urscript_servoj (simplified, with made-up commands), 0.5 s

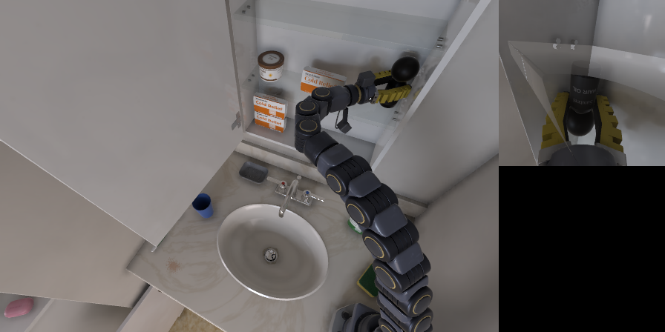R joints 35 11 0 16 -88 35 -84, 188 -434 246, -75 -66 1, 66 -75 0, 33. Camera 255 94 616, 30 -46 -84, -89 -45 -7
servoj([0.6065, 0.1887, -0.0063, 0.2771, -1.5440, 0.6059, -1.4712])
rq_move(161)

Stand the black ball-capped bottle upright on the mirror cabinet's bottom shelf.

servoj([0.5270, 0.1614, -0.0267, 0.3031, -1.4802, 0.6179, -1.4408])
rq_move(244)
